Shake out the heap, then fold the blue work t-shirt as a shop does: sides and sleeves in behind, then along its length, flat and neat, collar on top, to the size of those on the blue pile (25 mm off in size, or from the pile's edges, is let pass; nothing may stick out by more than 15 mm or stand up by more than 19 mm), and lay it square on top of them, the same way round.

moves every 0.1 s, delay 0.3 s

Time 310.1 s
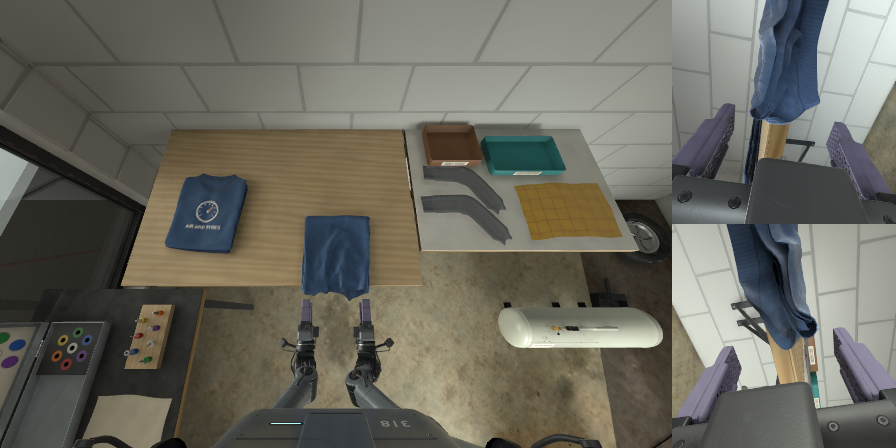C569 R522729265501507600500400507090e540646189 L469732266501507600500600493089e450645186 E500569

R500500513 L500500512
R500500505 L500501505
L500500501
hold
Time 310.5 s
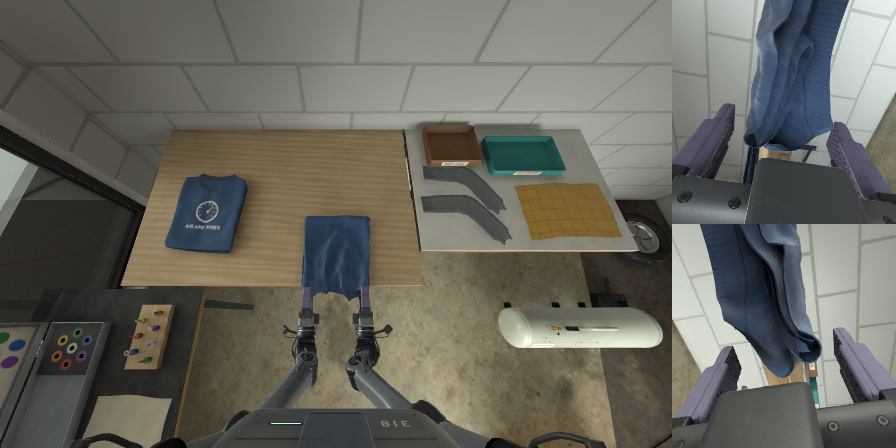C569 R522729275501507600500400507090e540647194 L469732275501507600500600493089e450646191 E500569

hold
R499500500500500500485 L499501500500500500485
R499500500500500500470 L499501500500501500470
L500499500
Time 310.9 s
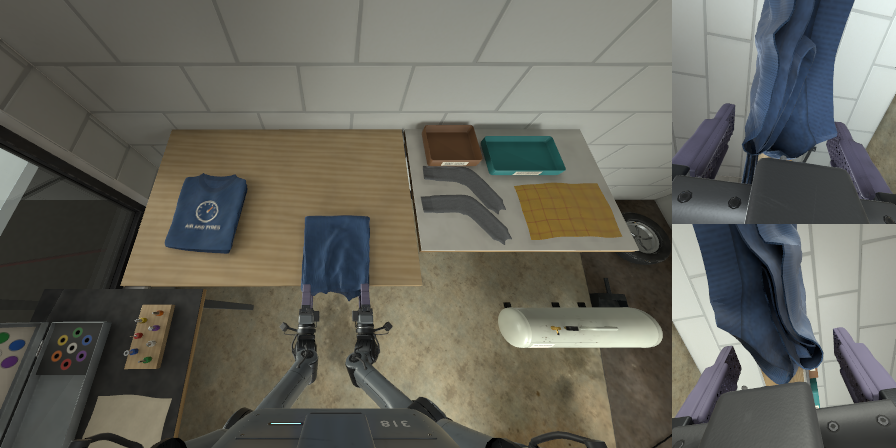C569 R522729276501507600500400507090e540647194 L469732276501507600500600493089e450646191 E500569

R500500500500500500460 L500499500500500500460
R501500500500500500471 L500498499500500500464
R501499500 L500496498
R499498499500500500497 L500495496
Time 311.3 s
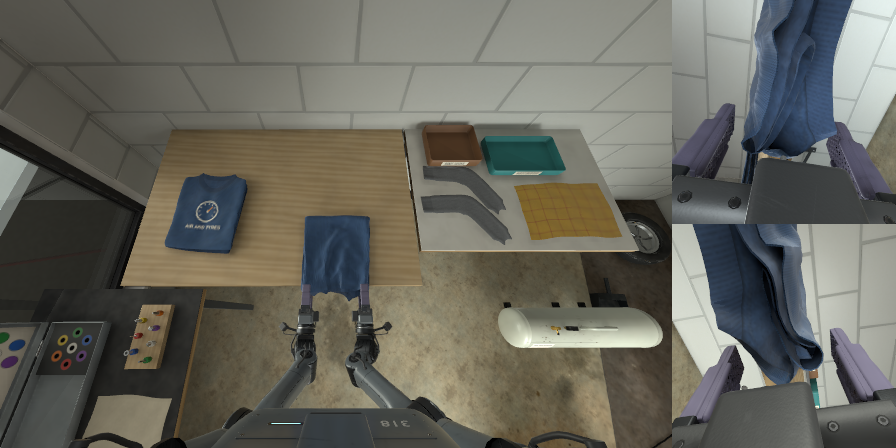C569 R522729276501507600500400507070e540647194 L469732276502507600500600493077e450646191 E500569

R499497499500500500490 L501494494
R500496499 L500493494
R501495498500500500510 L500493494
R500494497 L500492495
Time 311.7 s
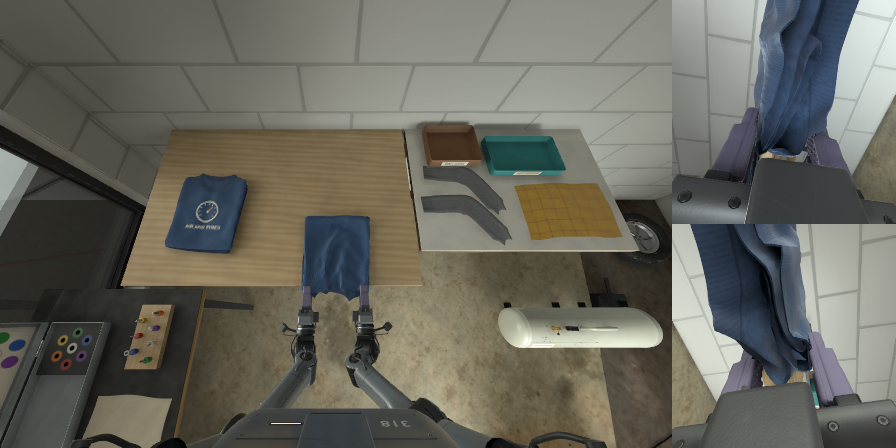C569 R522728276501507600500400507039e541647193 L469730275502507600500600493048e448645187 E500569

R500494498 L500492496
R500495499 L500492498
R500496499 L500493499
R500497499
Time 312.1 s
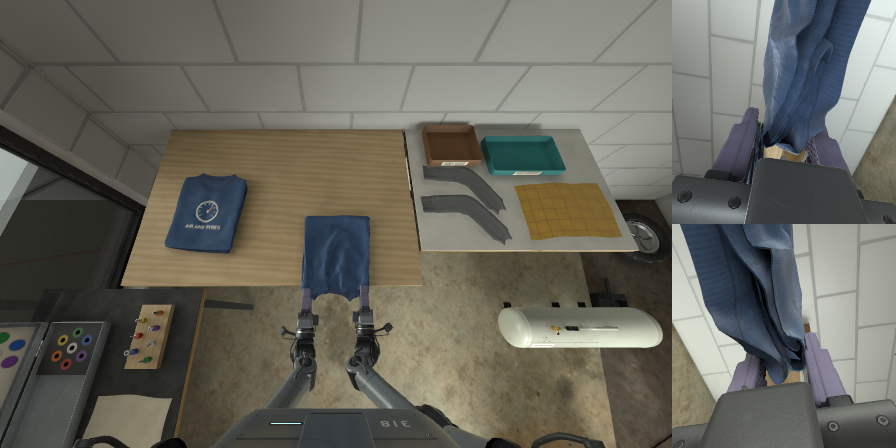C569 R522726275501507600500400507048e544647189 L469727272502507600500600493048e446644181 E500569

hold
hold
hold
hold
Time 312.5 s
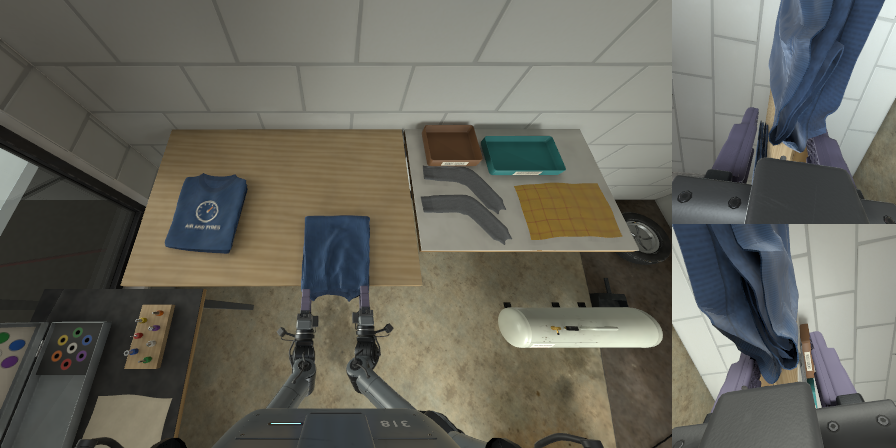C569 R522724275501507600500400507048e545647188 L469724272502507600500600493048e445644179 E500569

R500499500 L500498502500499500500
R500497501 L500496505
R501495501 L501494506
R500493501 L500494506
R500493501 L500494505
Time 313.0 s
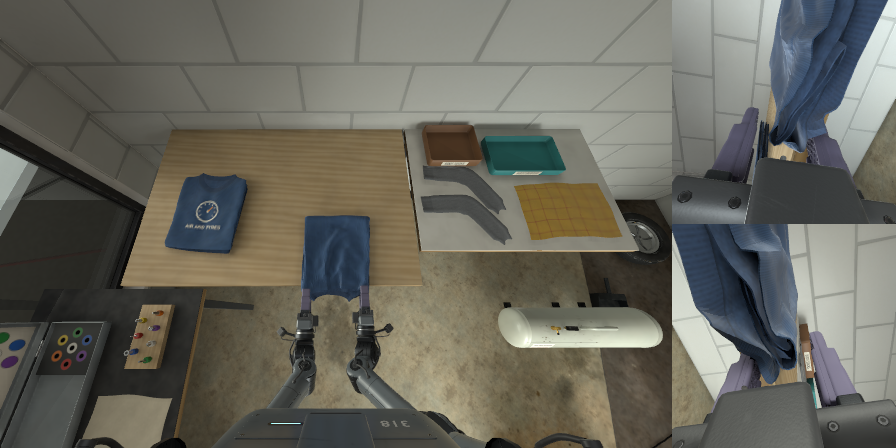C569 R522724275501507600500400507048e546646187 L469724273501507600500600493048e446643179 E500569

R500494502 L500493505
R499495504 L500494505
R499496505501500500500 L500496506
R500498507 L500498507
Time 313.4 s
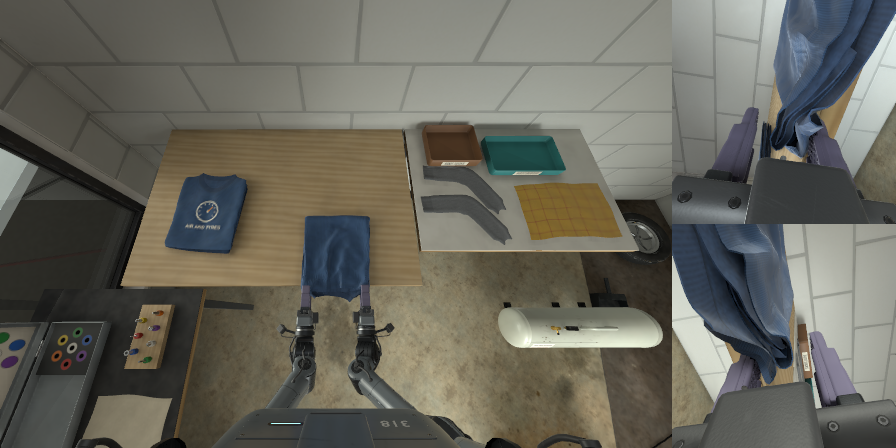C569 R522721275501507600500400507048e549646185 L469721275501507600500600493048e444643178 E500569

R501500507500500500496 L500499507501500499496
R501500507 L500500506
R500500505 L500501505500500500500
R500501503 L500501503500500501496
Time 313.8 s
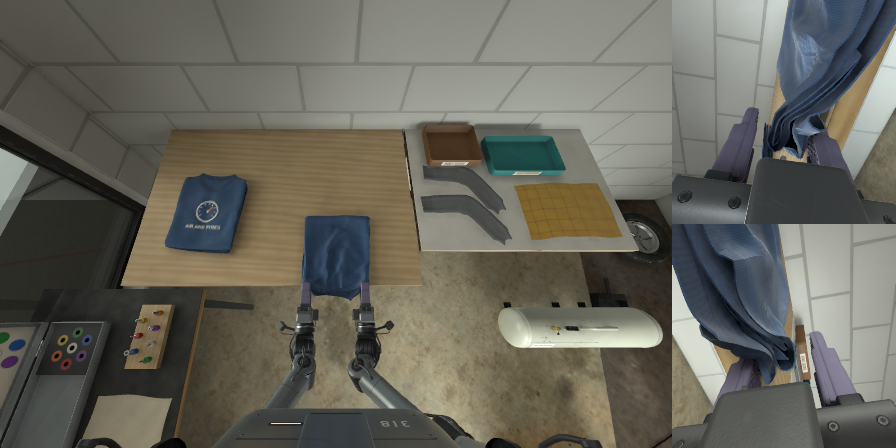C569 R522720278501507600500400507048e550647186 L469720278501507600500600493048e444644179 E500569

R500502501 L500501500500500500496
R500503500500500500496 L500503499500500500496
R500504500 L500505500500500500496
R500504500500501500496 L500505501500500500496
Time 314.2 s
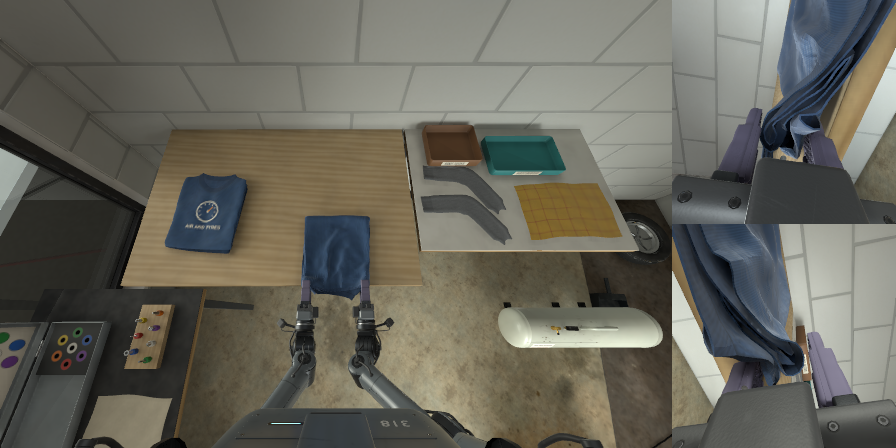C569 R522720280501507600500400507044e550647187 L469720279501506600500600494040e444644180 E500569

R500505500 L500505501500500500496
R499505500500500500496 L500505500500500500496
R500505501 L500505500500500500496
R500505501500500500496 L500504500500500500496
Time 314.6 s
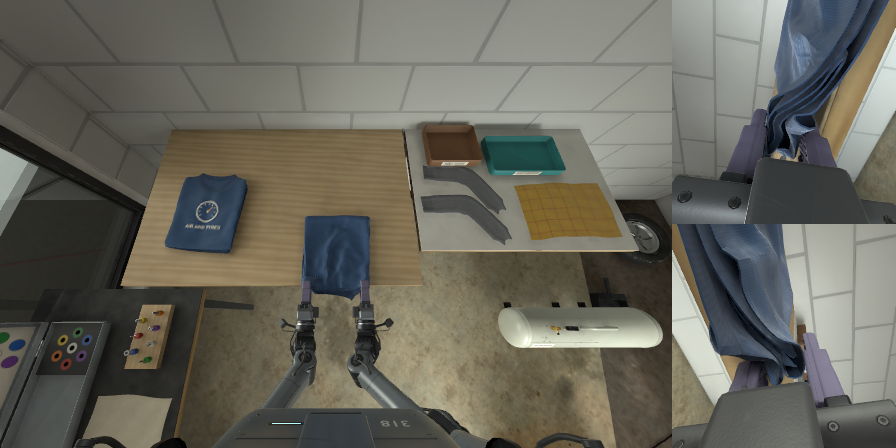C569 R522722279501506600500400506036e547647189 L469722279501506600500600494032e445645182 E500569

R500506501 L499503501500500500496
R500504502499500500496 L499502501499500500496
L500502501499500500496
R500502502499500500496 L500501501500500500496
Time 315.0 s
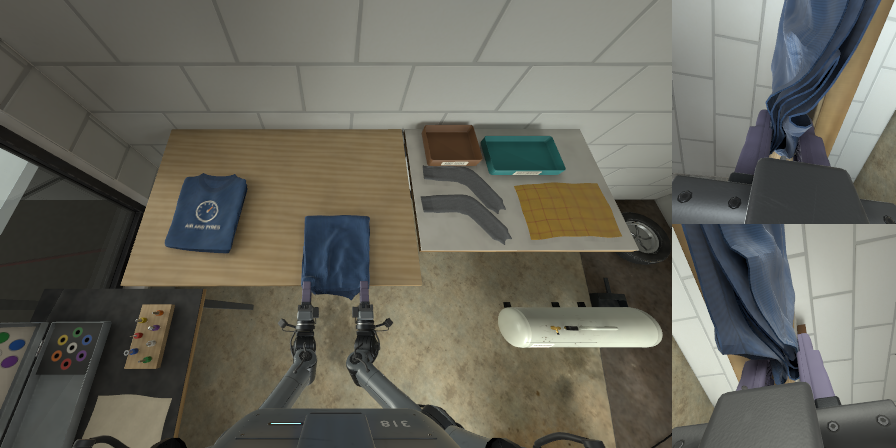C569 R522723279501505600500400505027e545647191 L469724279501506600500600494023e446645184 E500569

L500500501500500500496
R500500501500500500496 L500499500500500500496
L500500500500500500496
R499500500500500500496 L500500500500500500496
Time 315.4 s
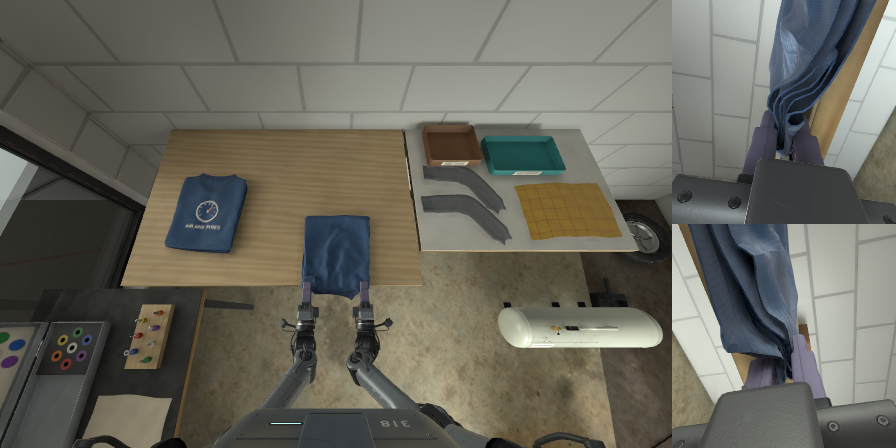C569 R522724280501507600500400507018e545647191 L469724280501507600500600493015e446645184 E500569

L500500500500500500497
R500500500500500500497 L500500500
L500500501500500500497
hold
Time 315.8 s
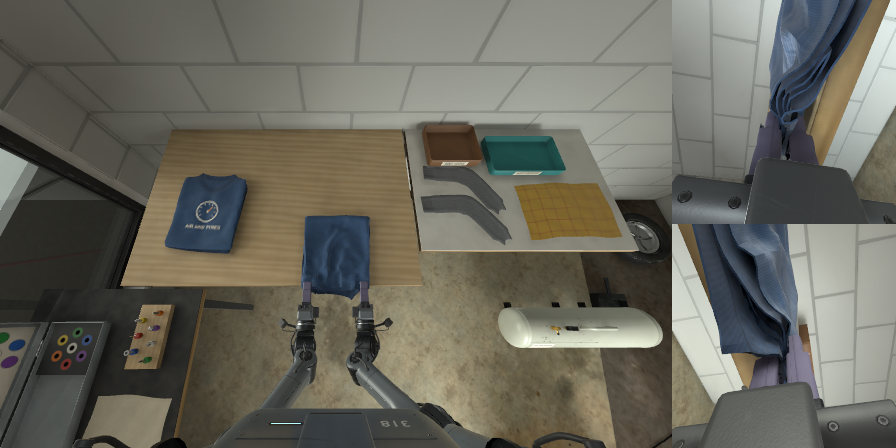C569 R522725280501507600500400507011e544647191 L469724279501507600500600493010e446645184 E500569

hold
R500500500500500500497
hold
hold
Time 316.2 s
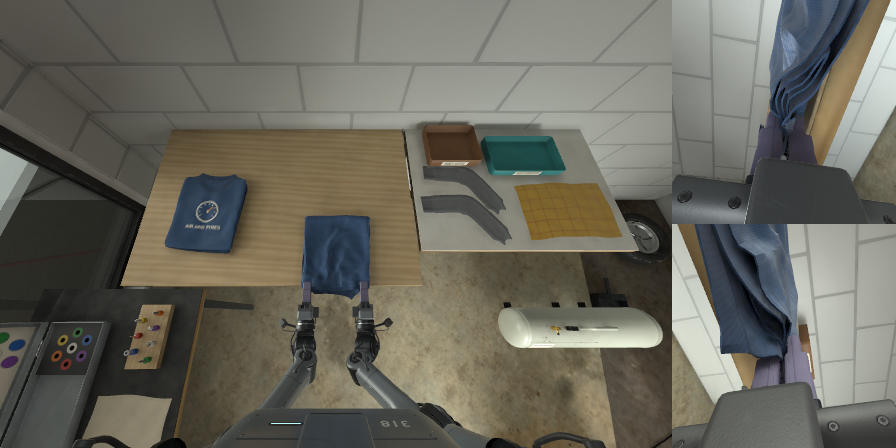C569 R522725280501507600500400507008e545647191 L469724280501507600500600493009e446645184 E500569

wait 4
Le498502505
Le496504511
L500500500e496504513
Le498504514
Le500504515
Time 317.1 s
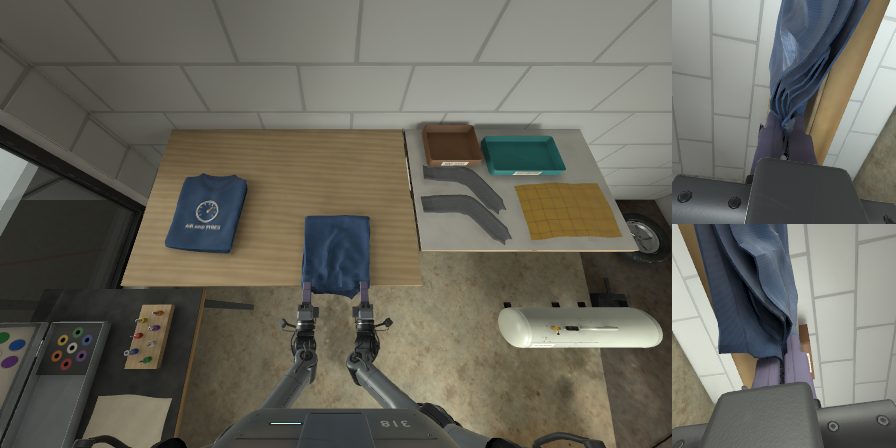C569 R522725279501507600500400507008e544647191 L469724279501507600500600493009e445646186 E500569

Le501504516
Le503503517
Le506502517
Le509501517
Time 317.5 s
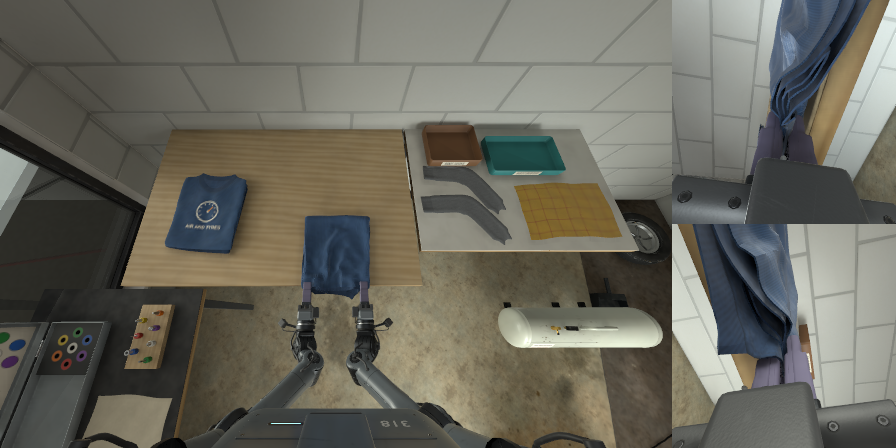C569 R522725280501507600500400507008e544647191 L469725279501507600500600493009e444647193 E500569

hold
Re501502506 Le505501506
Re499503512
Re497503517
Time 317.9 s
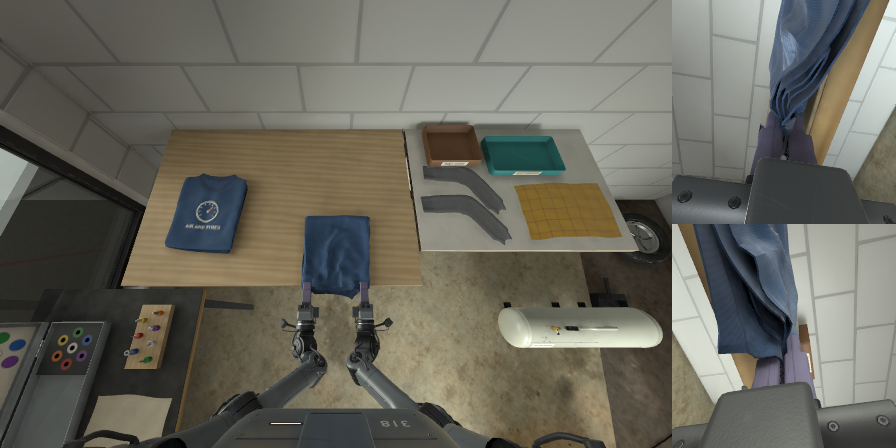C569 R522725279501507600500400507008e544647191 L469725279501507600500600493009e447648199 E500569

Re495502516
R501497502498500499500 L499497501498499500500
R501494502494500500500e535503493 L499494501494499500500
R501491499489500500500e552501490 L500491500490500500500e445501491
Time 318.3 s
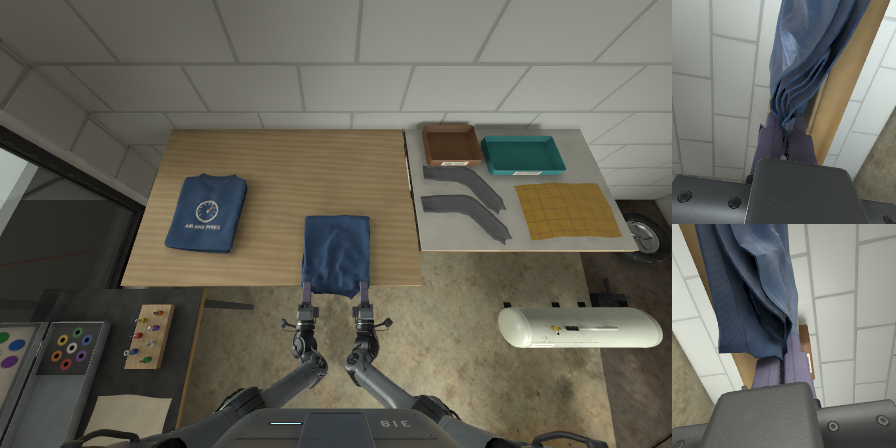C569 R522724280501507600500400507008e543648197 L469724280501507600500600493009e447648200 E500569

R499488498485500500500e558498491 L501489499486500500500e440498495
R499486499483500500500e553495493 L500487499483500500500e445494496
R499484500483500500500 L501484500482500500500
R499482501483500500500 L501482501483501499500
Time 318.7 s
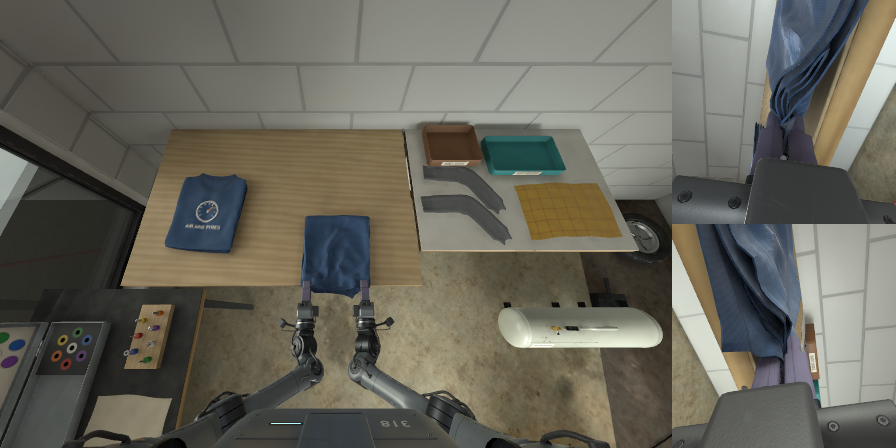C569 R522721280501518598500402518008e564648193 L469721280500518598500598482009e426648196 E500569

R500481501483500500500 L500481502483500499500
R500480502483500500500 L500480502483500500500
R500480504483500501500 L501479503483500500500
R500478506482500501500 L500478505483500500500
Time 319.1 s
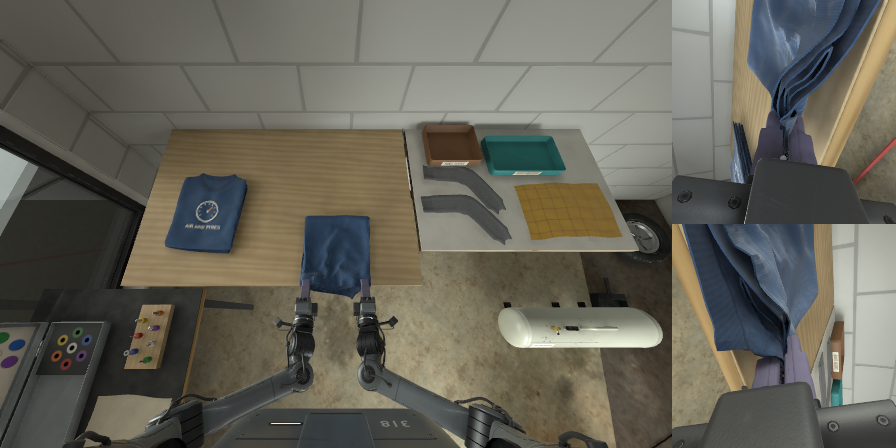C569 R522714280502543590500410543008e580645191 L469714280500544590500590456008e409645195 E500569

R500477507482500500500 L500477508483500499500
R500476508483500500500 L500476509483500499500
R500476509483500500500 L499475509483500500500
R500475510483500500500 L500475509483500500500
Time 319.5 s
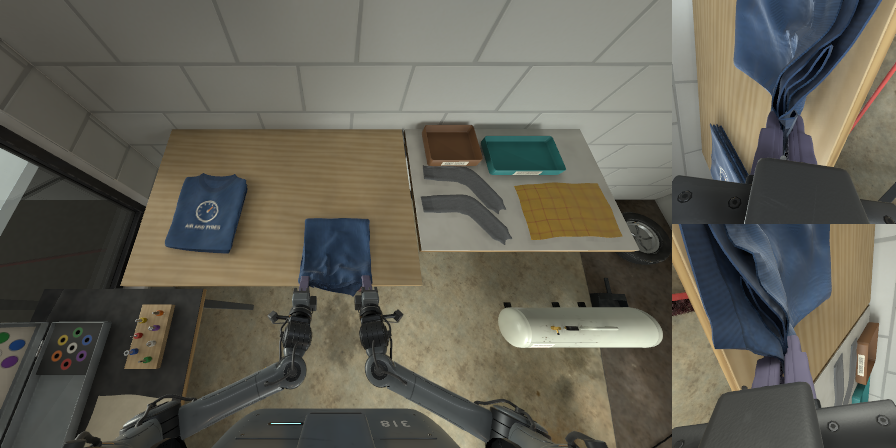C569 R522705281501566575500425566008e585643193 L469705281500566575499575434008e403643197 E500569

R500474511484500500500e490506532 L500474511484500500500e507505531
R500474512485500500500e496503551 L500474512485500500500e503502547
R498474514488500500500e506494569 L501474514488500500500e494494559
R499474516489500500500e516483576 L501474516489500500500e488487559
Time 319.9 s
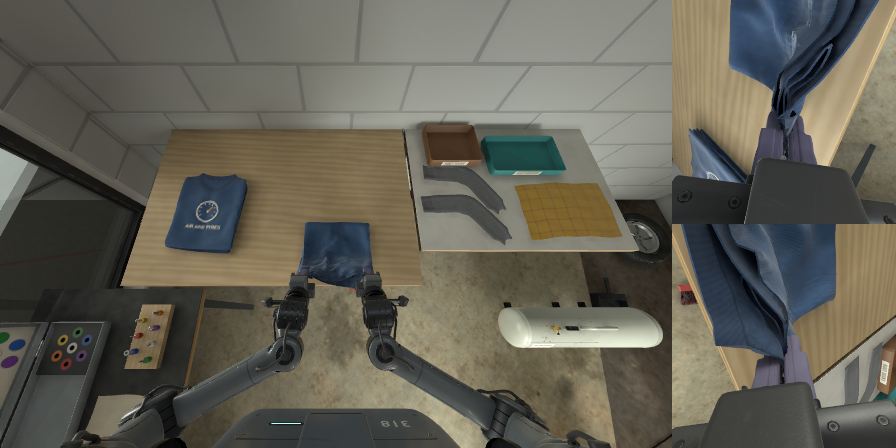C569 R522693286501583556500444583007e583645201 L469694285500583556499556417008e404644205 E500569

R501474518489501500500e514481560 L499474518489499500500e493488545
R502472521489501499500e503489536 L499472520489499500500e503493533
R501471522489500499500e492495525 L500470522489500500500
R501471523489500500500 L499471523489500500500
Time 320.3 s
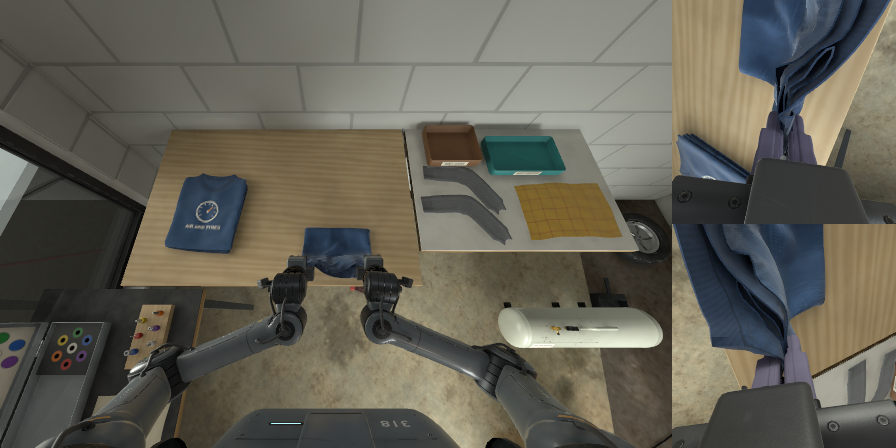C569 R522682292500591541500459591007e588640229 L469682292501591541499541409008e401640228 E500569

R500472523490501500500 L499473523490500500500
R500476520491500500500e481498517 L500476520492500500500e517496521
R499482516493500500500e475508498 L501481516494500500500e522505503
R500489510495500500500e474513486 L500488510496500500500e525512488
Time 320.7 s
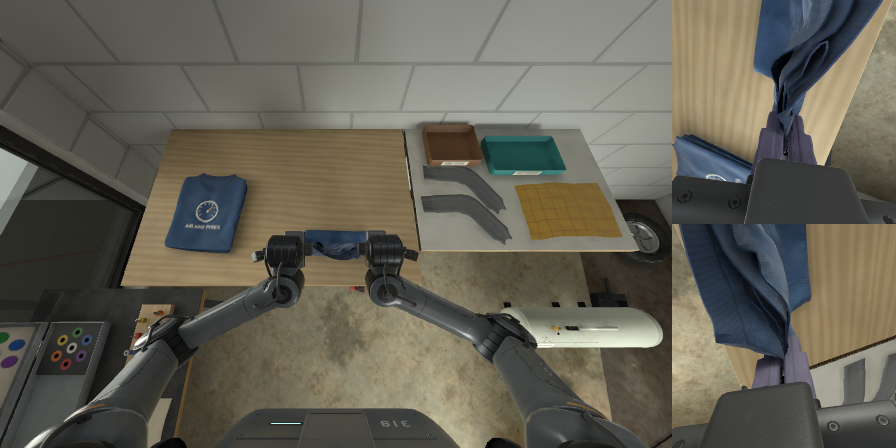C569 R522668302500597526500474597007e583637241 L469669302501597526499526403008e407638241 E500569

R501496503e485509489 L499497503e516509489
Le505503497
hold
hold
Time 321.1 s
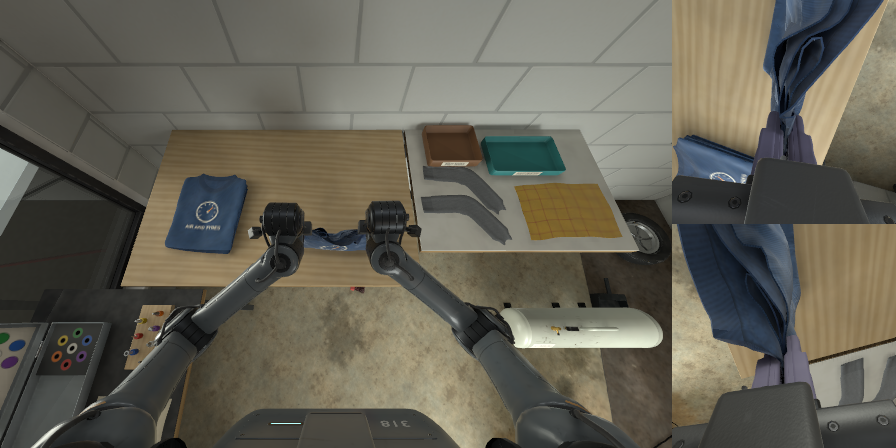C569 R522662308500599517501483599007e574641239 L469662308501598518499518402008e415641239 E500569

hold
hold
L500499500499500500500
hold
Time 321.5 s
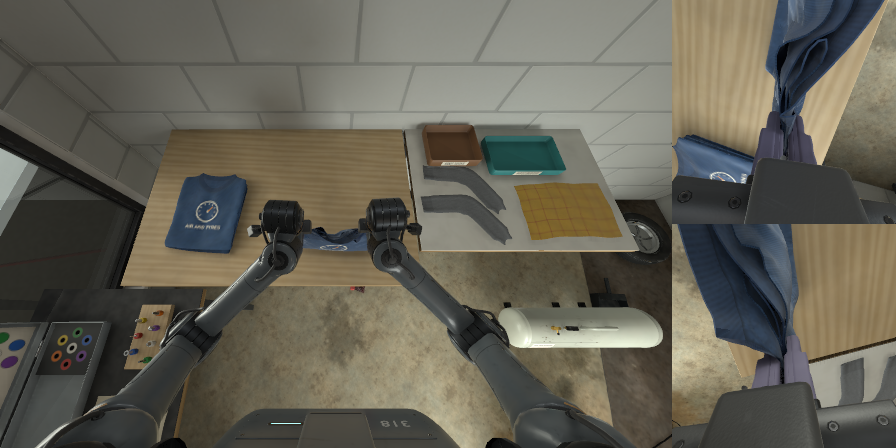C569 R522662308500599517500483599007e574641238 L469662308501598518499518402008e415641239 E500569

hold
hold
hold
hold
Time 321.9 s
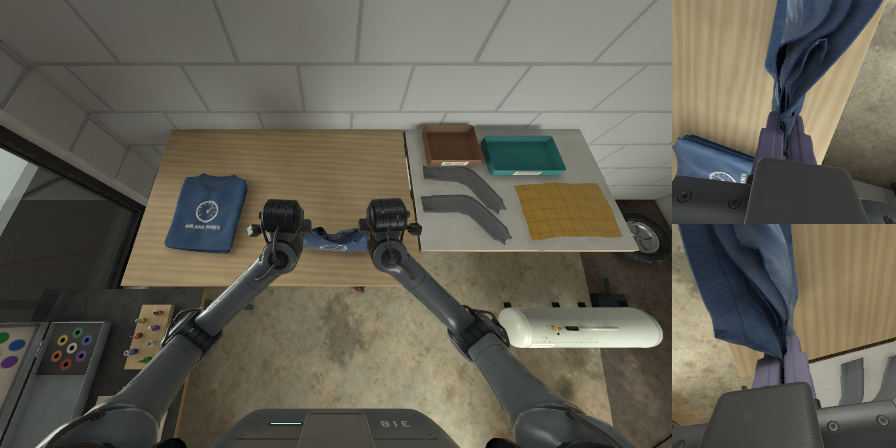C569 R522662308500598517500483598007e574641239 L469661308501598517499517402008e416641239 E500569

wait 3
R500497500e500497500 L500497500e500497499
R500490500e500490500 L500491500e500490499
R500482500e500483500 L500483500e500483500
R500477500e500479502 L500477501e499479502
R500475500e501478503 L500474500e499478503
R500476501e500479502 L500476500e500479501
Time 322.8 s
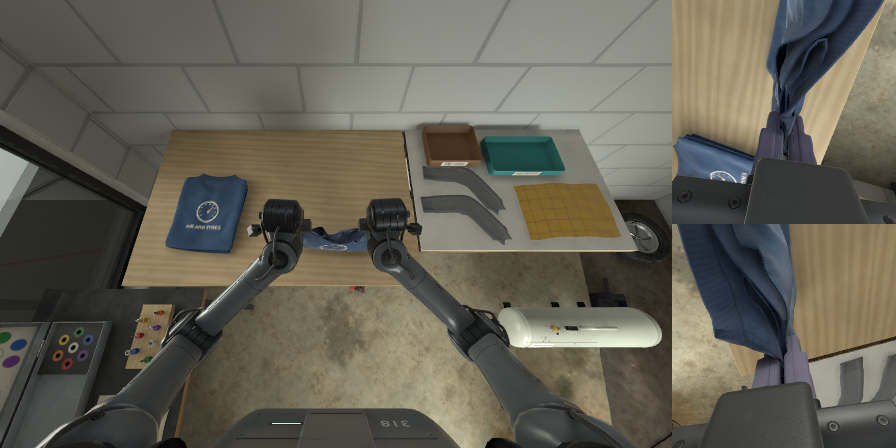C569 R522661308500598517500483598007e574640239 L469661308501598517499517402008e416640240 E500569

R500478500e500479500 L500478500e500479500
R500479499e500479500 L500479500e500479500
R500480500e500479499 L500480500e500479500
R500485500e499481497 L500485500e500481497
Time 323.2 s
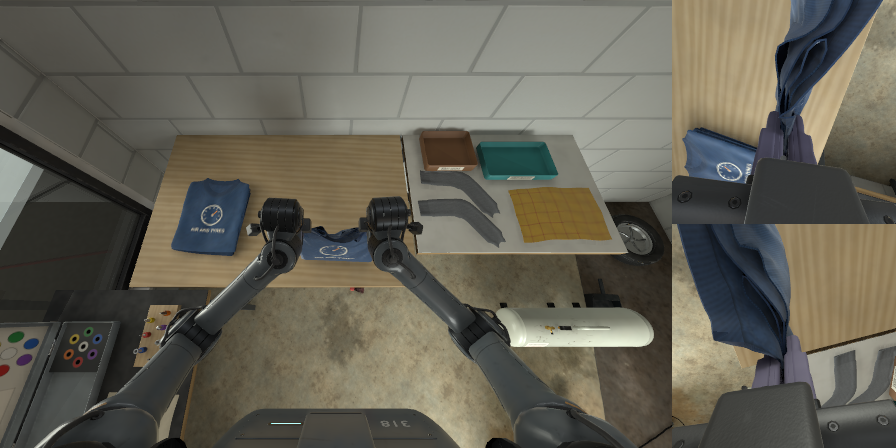C569 R522660308500598517500483598007e574640239 L469660308501598518499518402008e415640240 E500569

R500493500e499488497 L500493500e501488497
Re500496499 Le500496498
hold
hold
